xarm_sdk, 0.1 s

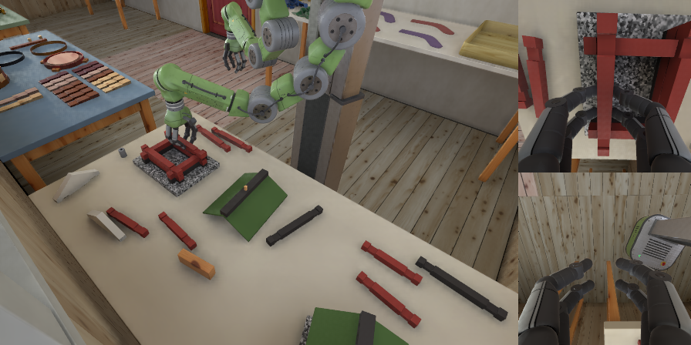R 69 -498 109, 0 0 -100, -34 94 0, 33, tips 19 -25 146, 18 24 146, -18 24 147, -18 -24 147. L 489 -80 81, 0 2 -100, 94 34 0, 16, tips 18 16 146, 18 -16 146, -18 -16 146, -18 16 146. Base. Camera 670 801 756, -36 -62 -70, -87 49 0
right.set_servo_cartesian([69.5, -498.2, 108.8, -179.9, 0.1, -159.9])
right.set_gripper_position(222)
right.move_thumb(18.9, -24.6, 146.1)
right.move_index(18.4, 24.3, 146.5)
right.move_middle(-18.4, 24.3, 146.7)
right.move_ring(-18.4, -24.3, 146.6)
left.set_servo_cartesian([489.2, -80.3, 80.5, 179.8, -0.9, 110.0])
left.set_gripper_position(108)
left.move_thumb(18.4, 16.1, 146.4)
left.move_index(18.4, -15.9, 146.4)
left.move_middle(-18.4, -15.9, 146.2)
left.move_ring(-18.4, 16.2, 146.2)
base.move(0.0, 0.0, 0.0)

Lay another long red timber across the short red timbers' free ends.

right.set_servo_cartesian([69.3, -498.0, 108.9, -179.9, 0.0, -159.9])
right.move_thumb(18.9, -24.7, 146.1)
right.move_index(18.4, 24.2, 146.4)
right.move_middle(-18.4, 24.4, 146.6)
right.move_ring(-18.4, -24.1, 146.5)
left.set_servo_cartesian([489.2, -80.5, 74.6, 179.8, -1.0, 110.0])
left.set_gripper_position(9)
left.move_thumb(18.4, 3.4, 140.7)
left.move_index(18.4, 3.1, 137.9)
left.move_middle(-18.4, 1.8, 138.7)
left.move_ring(-18.4, -1.6, 138.6)
base.move(0.1, 0.1, 0.0)
